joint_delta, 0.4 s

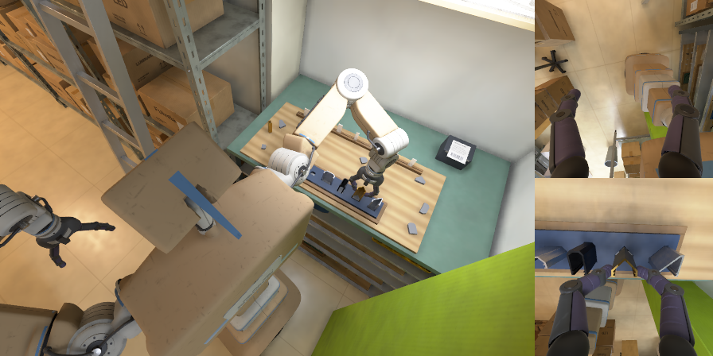R joints 154 68 46 119 66 8 -117, -140 -557 103, 0 -1 -100, -99 -15 0, 30, tips 0 -23 145, 0 24 146. L joints 132 39 -105 122 -84 34 -99, 317 258 255, 0 0 -100, 0 -100 0, 126, tips 0 75 146, 0 -74 147. Torso joints 542. Base. Camera -211 46 979, 37 -38 -85, -72 -70 0

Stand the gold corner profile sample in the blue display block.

R476525516508521465489485t500517494i500474490 B500500500
